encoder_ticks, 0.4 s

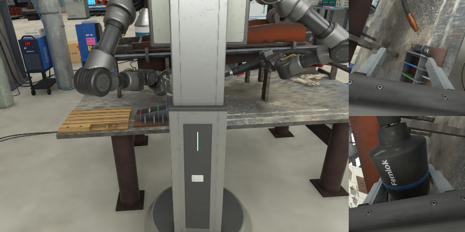R joints -4 59 -58 123 56 -22 -78, 457 -368 316, 98 4 -20, -17 -36 -92, 73. L joints -47 17 -19 132 0 -23 117, 259 150 229, 77 -39 -51, -62 -25 -75, 80. Torso joints 787. Base. Camera -1046 3 678, 90 8 -42, 8 -100 -4
2007,2724,1387,3450,2686,1797,1155,73,1514,2245,1837,3553,2043,1783,3384,80,787,0,0,2048

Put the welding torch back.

2040,2748,1386,3387,2602,1730,1270,64,1516,2163,1927,3573,1926,1678,3378,109,789,0,0,2048
